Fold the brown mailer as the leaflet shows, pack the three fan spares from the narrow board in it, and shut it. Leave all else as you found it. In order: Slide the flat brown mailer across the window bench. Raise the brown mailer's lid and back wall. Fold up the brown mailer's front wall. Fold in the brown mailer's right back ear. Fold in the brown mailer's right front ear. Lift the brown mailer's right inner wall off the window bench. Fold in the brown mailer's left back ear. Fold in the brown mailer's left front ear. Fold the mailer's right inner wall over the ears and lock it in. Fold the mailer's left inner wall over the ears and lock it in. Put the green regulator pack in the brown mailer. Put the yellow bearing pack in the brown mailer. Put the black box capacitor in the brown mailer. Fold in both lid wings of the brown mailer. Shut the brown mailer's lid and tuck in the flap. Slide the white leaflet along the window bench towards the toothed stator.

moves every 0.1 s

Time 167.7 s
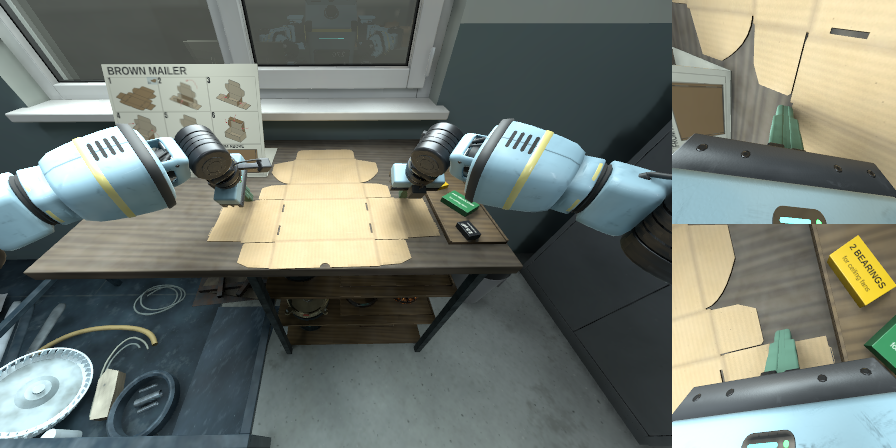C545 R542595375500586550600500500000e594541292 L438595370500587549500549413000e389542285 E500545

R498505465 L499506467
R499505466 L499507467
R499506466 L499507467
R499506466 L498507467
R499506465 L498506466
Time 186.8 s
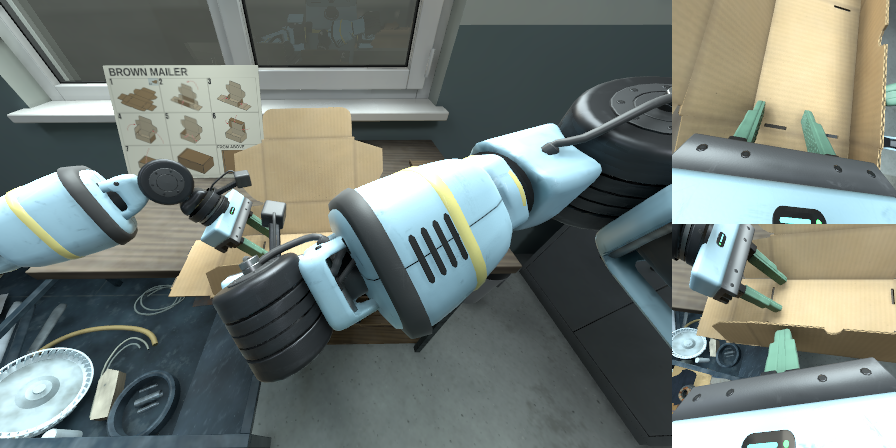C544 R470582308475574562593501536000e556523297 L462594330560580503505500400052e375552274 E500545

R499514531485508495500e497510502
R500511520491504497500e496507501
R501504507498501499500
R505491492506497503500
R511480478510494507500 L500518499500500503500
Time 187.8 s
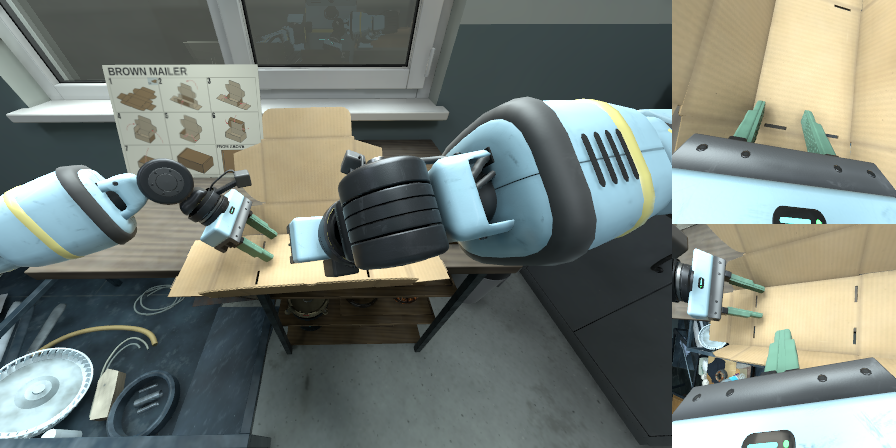C544 R489572313462579548591524532000e587523293 L462594329559580503505500400052e375552273 E500545

R548506526492502510500
R548506526492502510500e555518471
R548505527492502510500e548515469
R548504527492502510500e541515469
R547504528492502511500e533515471
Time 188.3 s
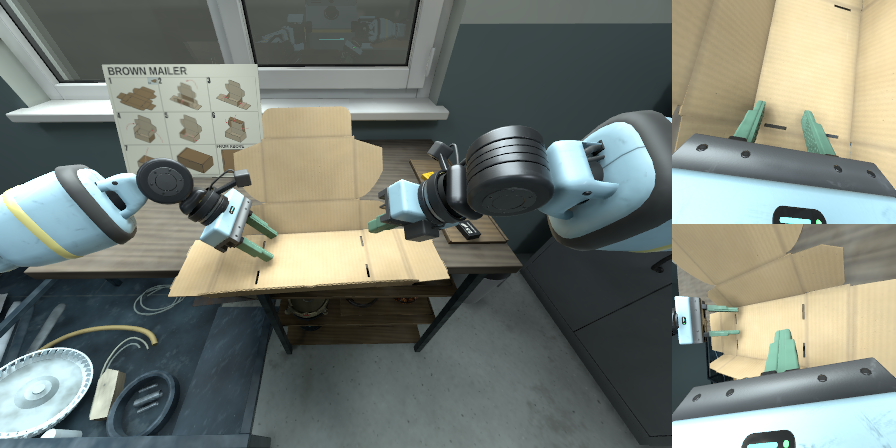C544 R515574326449577537586545524000e615533277 L462594329559580503505500400052e375552273 E500545

R544505532491502511500e523515478
R539505537490501512500e513515487
R532504543489501513500
R525505548489502514500
R514513548490502512500
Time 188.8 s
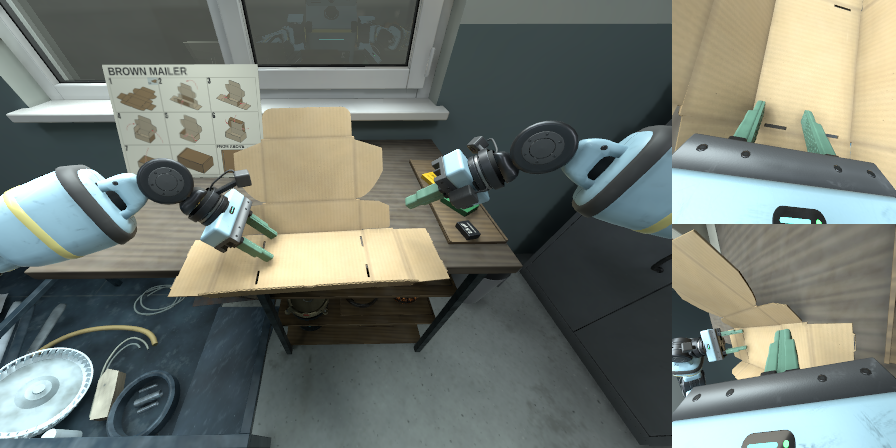C544 R535576347433569525573567510000e620542273 L462594329559580503505500400052e375552273 E500545

R505520545492501510500
R496524534495500506500
R492523521e482509513
R493515509
hold
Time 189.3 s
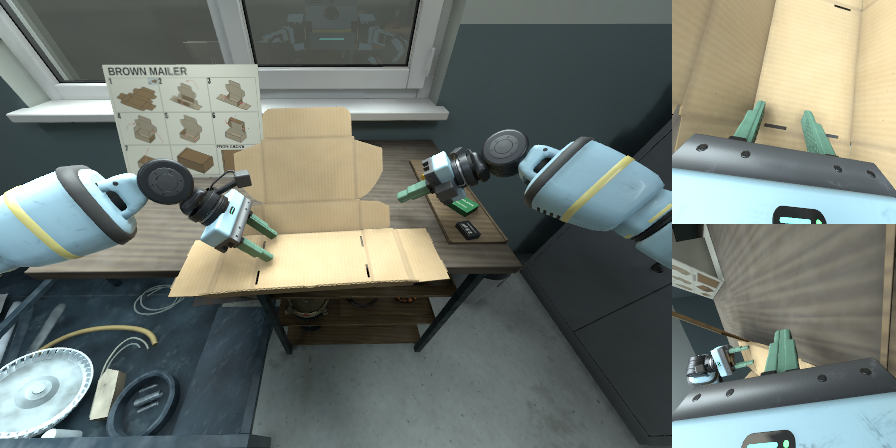C544 R534586361426564520566575504000e610550282 L462594329559580503505500400052e375552273 E500545

R499502501500501499500
hold
hold
hold
hold
R500502503
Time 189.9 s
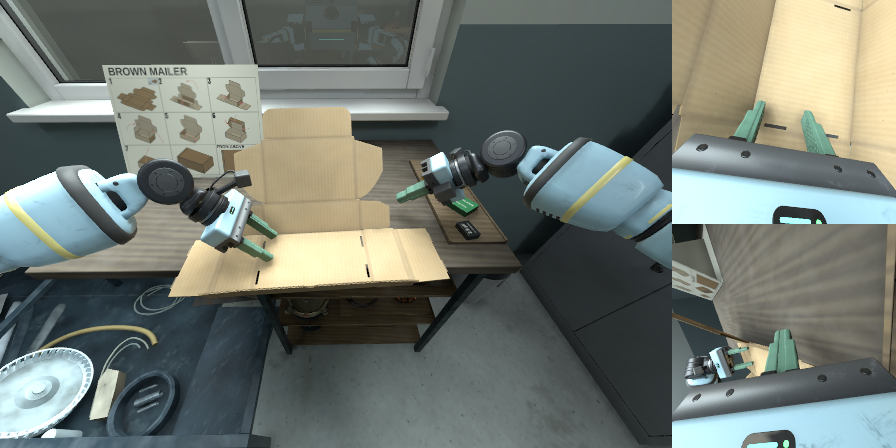C544 R534586361427565521567574504000e610550282 L462594329559580503505500400052e375552273 E500545

hold
hold
hold
R489506497
R478510492499499500500
R476508484498497500500
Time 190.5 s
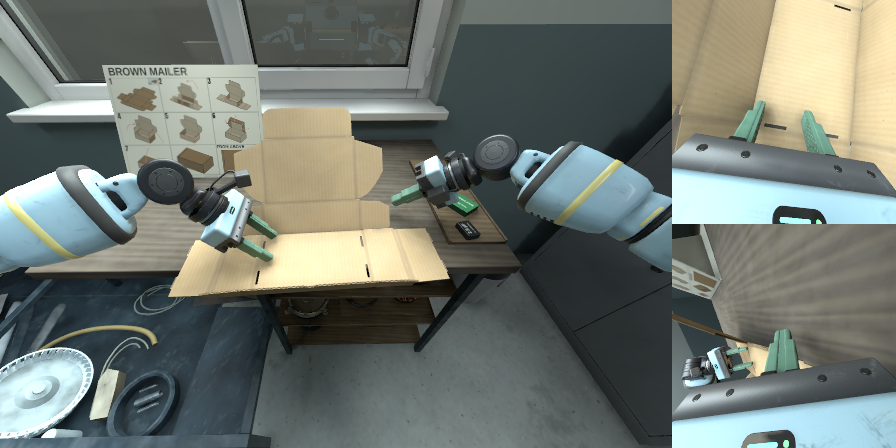C544 R530588360427565520567574504000e609551282 L462594329559580503505500400052e375552273 E500545

R480500478496495500500
R486491473493492500500
R487486470491490499500e500491501
R484485473491490499500e496489504
R477487477492491500500e491493507
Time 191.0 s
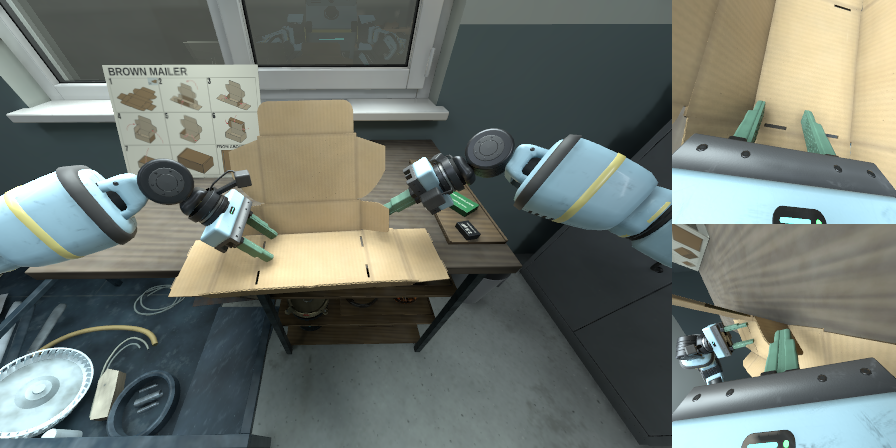C544 R521584345426567502567574504000e609548283 L462594329559580503505500400052e375552273 E500545

R471494483e488497509
R468500490498498500500e487498509
R467508497e483501511
R468515503
R472520510
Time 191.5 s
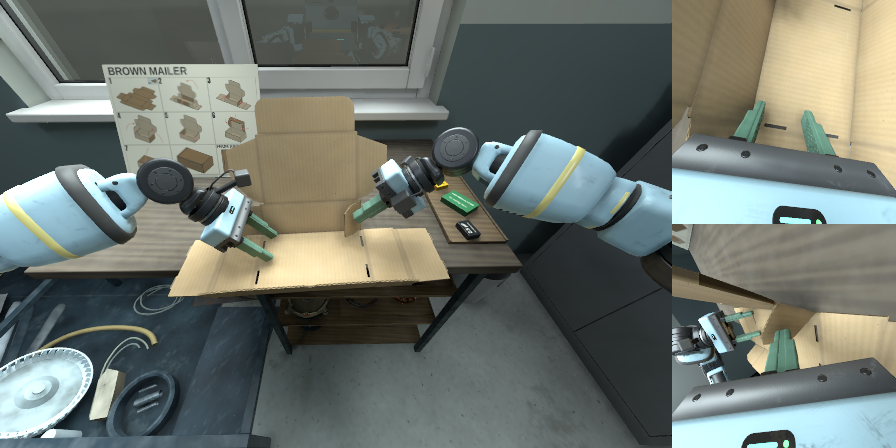C544 R505584340426567495567574504000e600547288 L462594329559580503505500400052e375552273 E500545

R478522514
R488515511
R499505504
R521492497
R543483493e535490482
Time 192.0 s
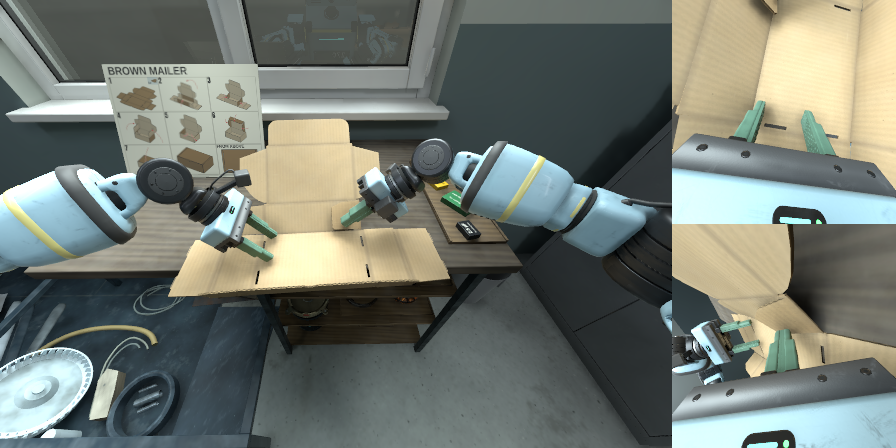C544 R502588343426567495567574504000e597550290 L463594329560580503505500400052e375552273 E500545

R555484494e539490478
R555492494e536495476
R548499481
R541503464
R535506454
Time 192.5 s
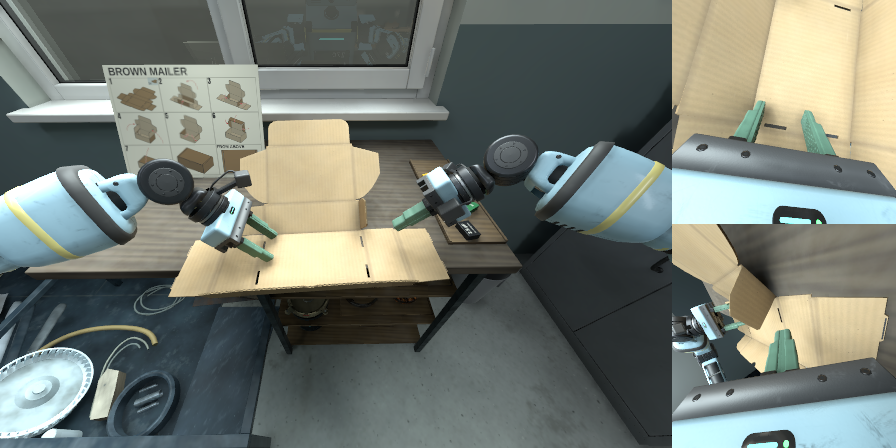C544 R529584333426567496567574504000e618548275 L462594329559580503505500400052e375552273 E500545

R530506451
R521508448e532496457
R511510446e526495460
R494510451
R480508463
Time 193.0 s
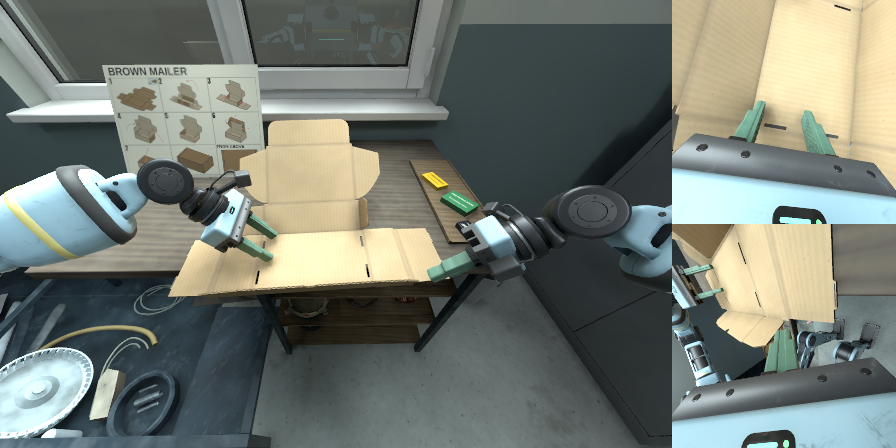C544 R538588305426567496567575504000e634547254 L462594329559580503505500400052e375552274 E500545

R473502488
R473496513
R479492528
R484490533
R482490531e481495527
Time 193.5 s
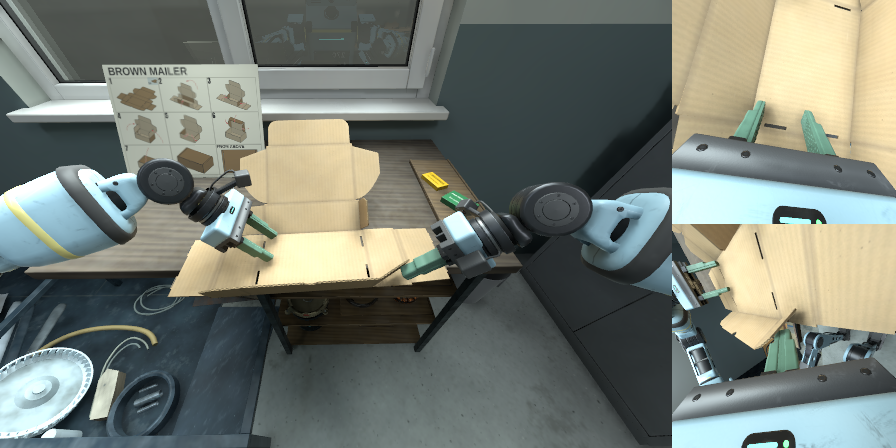C544 R526586310426567495567574504000e627548264 L462594329559580503505500400052e375552273 E500545

R476492527
R469497519
R465503510
R466509500
R468514492
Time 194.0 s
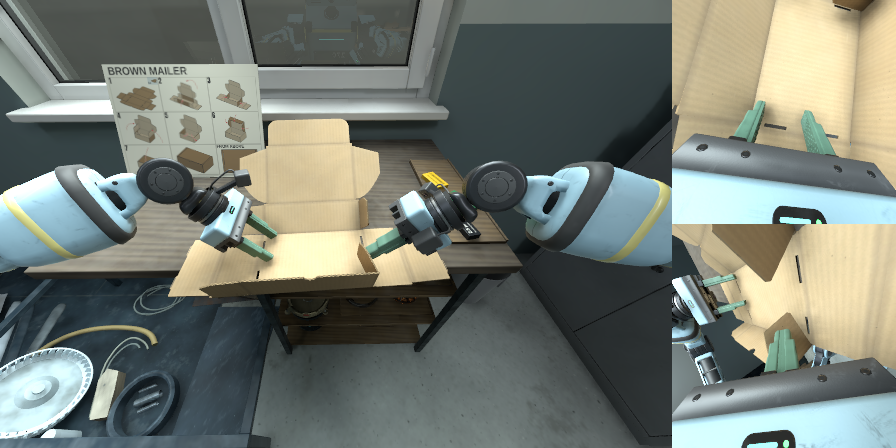C544 R510584317426567495567574504000e615548277 L462594329559580503505500400052e375552273 E500545

R473517483
R479517478e495501504
R489512485
R500503498
R519495512
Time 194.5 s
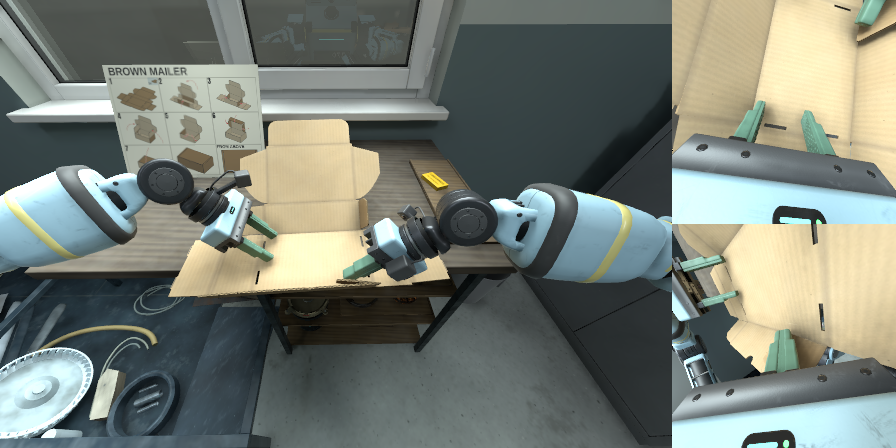C544 R501591309426567495566575504000e612549280 L462594329559580503505500400052e375552273 E500545

R537488520
R548486514
R548489505e527493473
R530495500e517495482
R510499500
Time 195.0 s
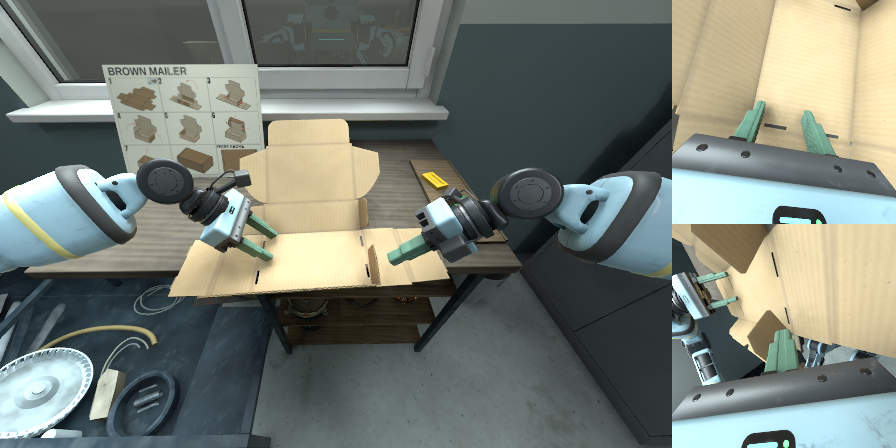C544 R522585314426567496566575504000e623547269 L462594329559580503505500400052e375552273 E500545

hold
hold
hold
hold
R510504498504504499500
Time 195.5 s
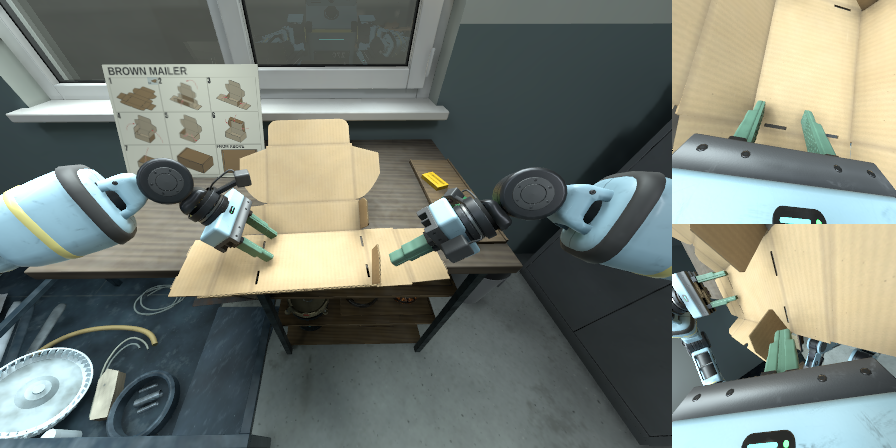C544 R522585314426567495567575504000e624547269 L462594329559580503505500400052e375552273 E500545

R522508493508509499500
R535512488512513499500
R542515485515516499500
R545517483516517498500
R543520485515516498500
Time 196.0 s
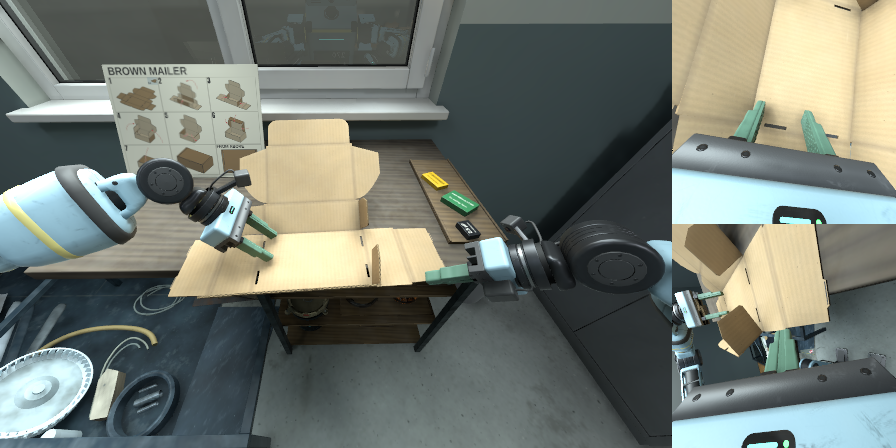C544 R538590308429566525569572505000e638546243 L462594329559580503505500400052e375552273 E500545

R530531492510511499500
R514541502505506500500
R502534523
R496516538e491508532
R493487529
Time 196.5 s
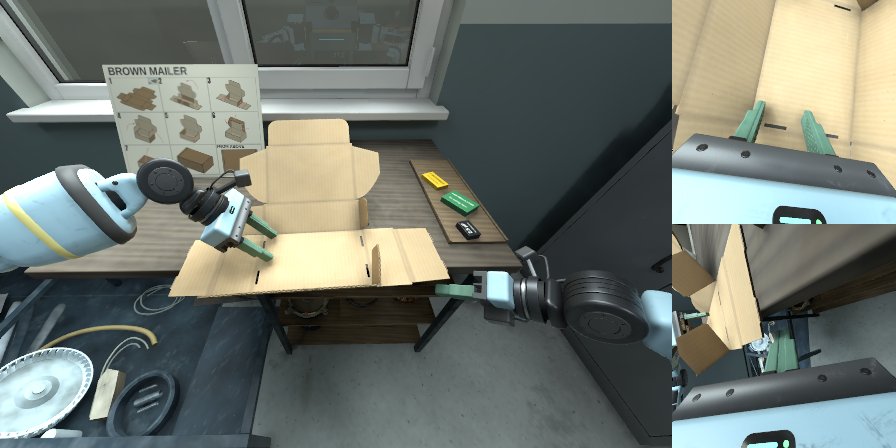C544 R548606312434562543570571504000e639549240 L462594329559580503505500400052e375552273 E500545

R492463511
R491452501500500500500
R487451500500500502500
R480454500500500504500
R473458500500500505500
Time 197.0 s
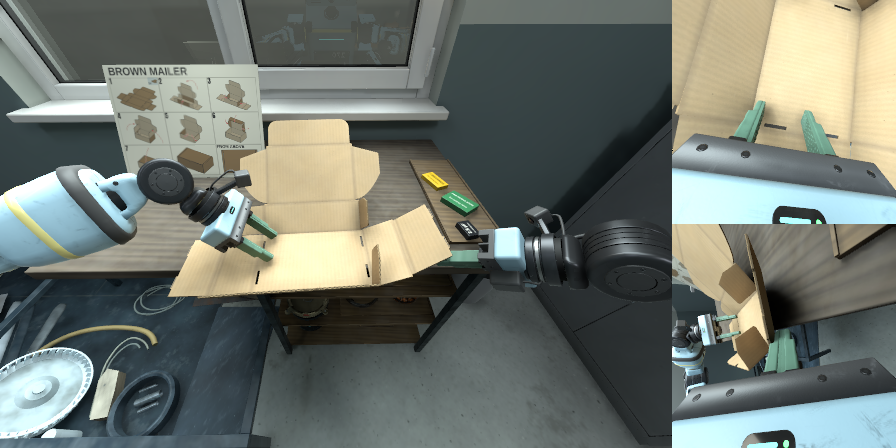C544 R542582315433560543568573504000e639544243 L462594329559580503505500400052e375552273 E500545

R466464499499500507500e493492521
R460470499499500508500
R454478499500500507500
R457483500499499505500
R482479502498498498500
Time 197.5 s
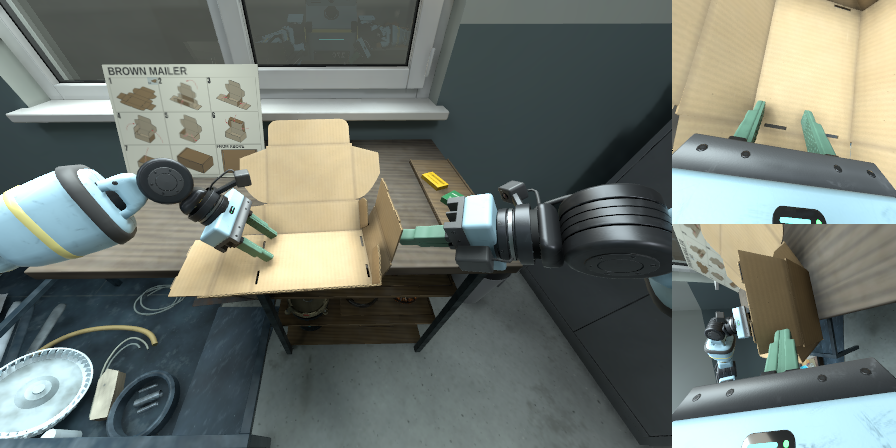C544 R520567313426553542559580504000e631542259 L462594329559580503505500400052e375552273 E500545

R508471505497497489532 L499514499
R511473507496495482500e488469515 L495496499499497502500
R498481509495494478500 L490477498496493500460
R480492512494494475500 L484469498491485496460
R469502512493495474500 L480476496486478493460e484489483
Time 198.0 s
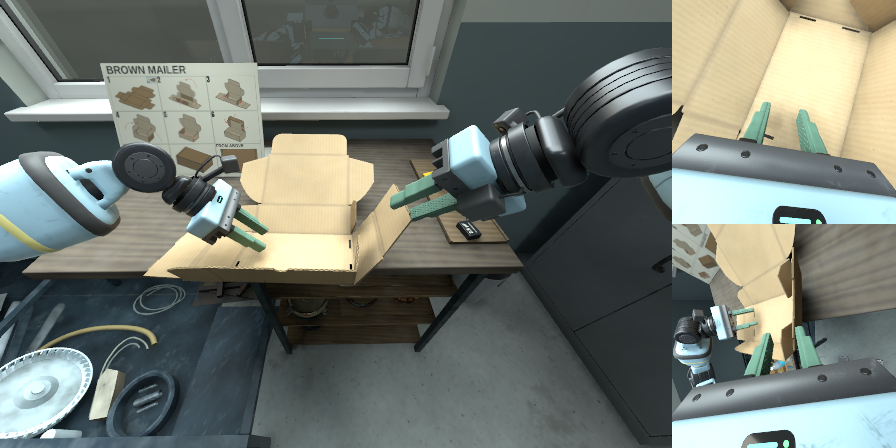C545 R519555317445577532582557504032e620528271 L459586328560580504517492402031e372549270 E500545

R465512513493496473500 L478485496483475492469e482492479
R467519514494496474500 L478487497483475491500e483494479
R475529513495497477500 L479489498483474491500
R482536511496499480500 L478489500482474492500
R487541510497499482500 L479491502482475492500
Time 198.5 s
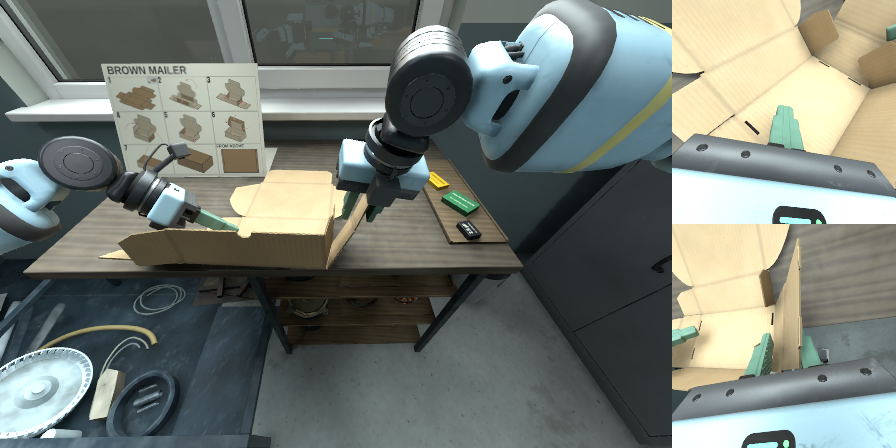C545 R504567324483596520598517505032e588519291 L447579327568572510555458428000e363546259 E500545

R490543509497499485500e461508514 L478493506483475492500
R492552507497500490500e474515511 L477496514483474491500
R495553506498500495500e486522508 L476500523483474491500
R499545502e496522505 L477504532483475492500
R500535500e499517503 L478508540484476493500
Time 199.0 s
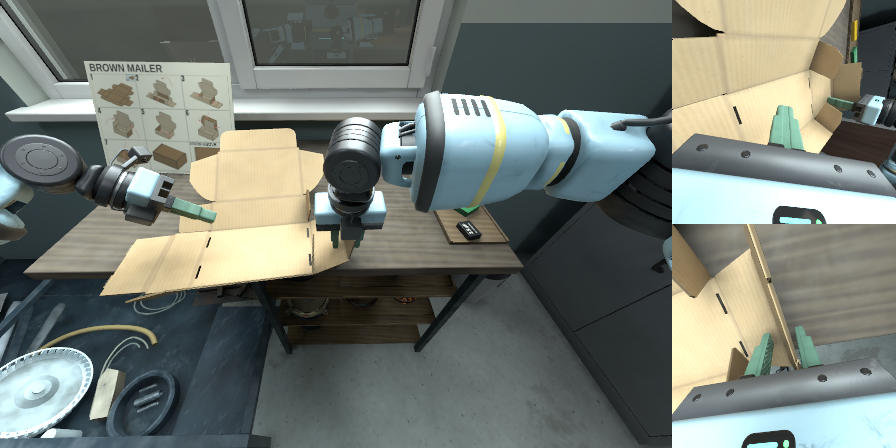C545 R501590327499599517600500506032e576527296 L435578336572566522570432477000e361545255 E500545

R500526499 L484519543487480494500
R500519500 L491526541490485496500
R500514500 L500526531495492498500
R500517500 L506524520499497499500
L505516510
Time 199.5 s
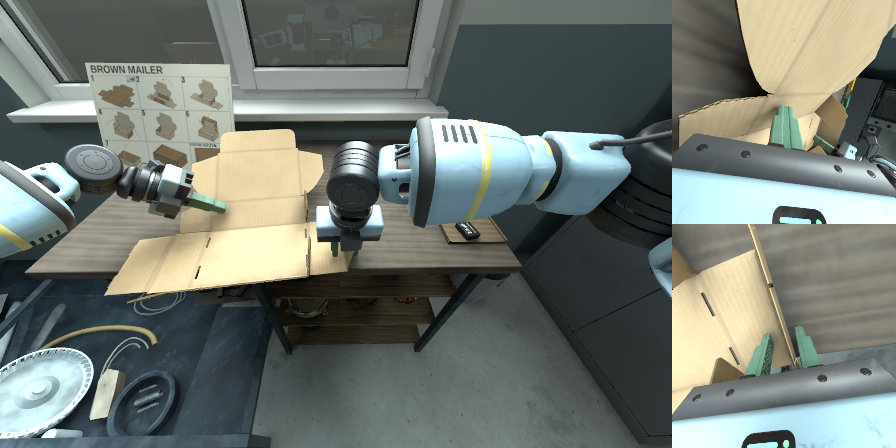C544 R501596327497598518600502506031e576530297 L431589354571565528567426504000e368551266 E500545

R501517500 L502507504
hold
hold
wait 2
L500502503
L500502504
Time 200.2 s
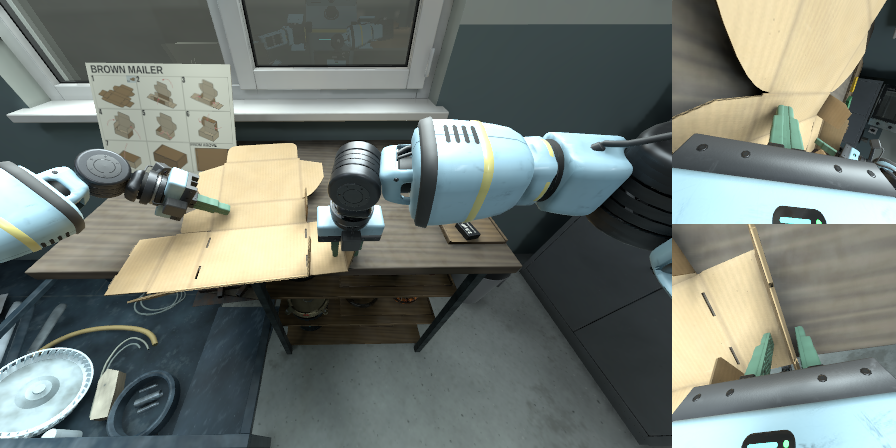C544 R501596327497598518600502506032e577530297 L432590355571565528567426503000e369551267 E500545

hold
hold
hold
R501512501500498497500 L496493496e495492496
R502507501500497497500 L492482489500501501540
R503502501500496498500 L492474482504506502540
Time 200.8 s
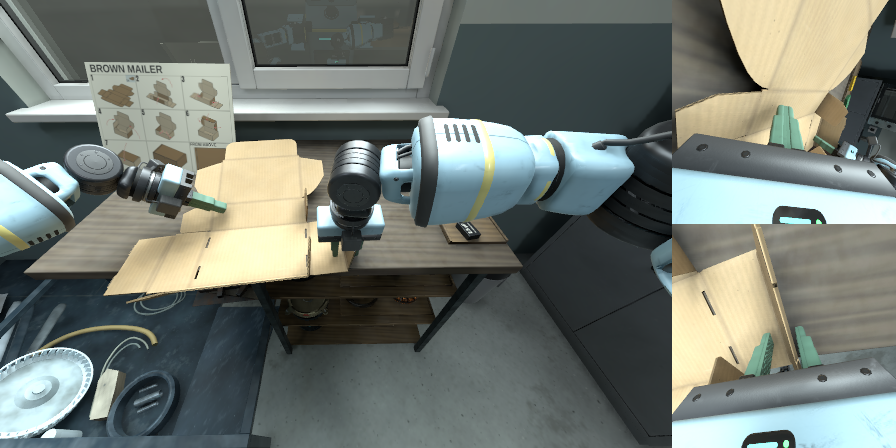C545 R501595327497598518600502509032e577529296 L430586353570565528567426503000e367548264 E500545

R504497502500497498468 L495472477508512504540
R504497501500498499500 L501477478513520506540
L506483481516526507540
L509490483517528508540
R500500501500500499500 L509492485518528508536e502497503
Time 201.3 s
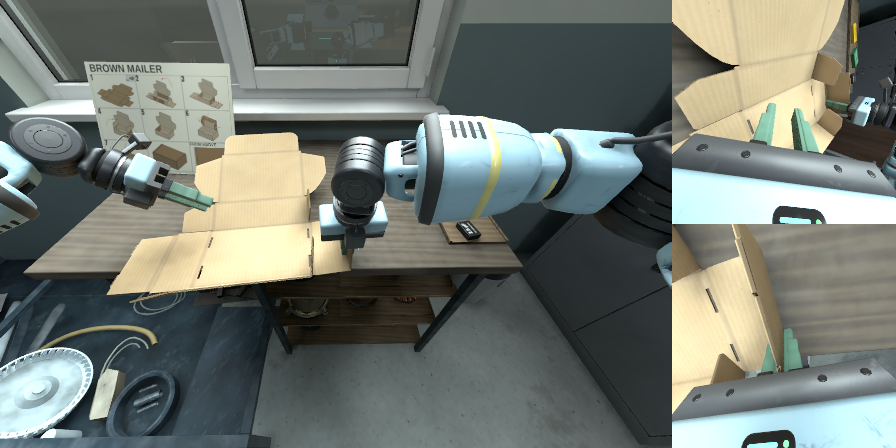C545 R502594327497598517599501512003e578529296 L431575342572568517568438460031e364546260 E500545

L510493485519529508500e503496505
R502501500 L511495486518528508500e504495507
R514501496500502500500 L519500489516525508500e506498509
R527501492500503500500 L527505493514522507500
R533500490500504500500e531496490 L532507495514520506500
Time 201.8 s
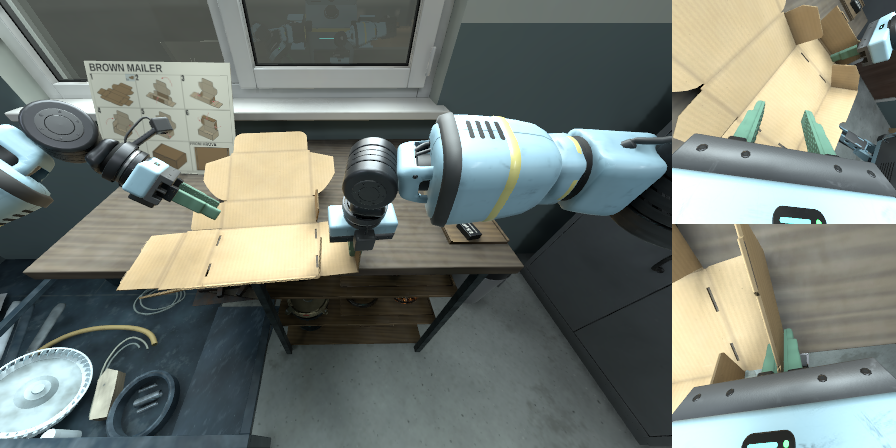C545 R508594325497598517600501510003e583529294 L440574335567574506543467416052e367544265 E500545

R534501490500504499500e529494489 L531508495513520506500
R533501490500504499500 L530508495513520506500
R533501490500504499500 L531508495513520506500
R533501489500504499500 L531508495513520506500
R530501490500504500500 L529511496512518505500
